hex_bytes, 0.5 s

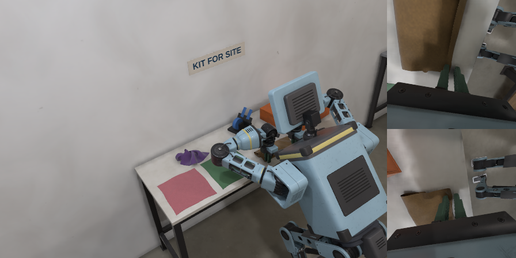R 462 1200 1452, 0 100 0, 50 0 -86, 13. L 280 1200 1349, -2 100 1, 48 2 -87, 13. Base. Camera 1213, -7 56 82, 99 13 0

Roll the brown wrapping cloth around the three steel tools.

80387A7218018017FAD1080388771B80A805800D1A800800800
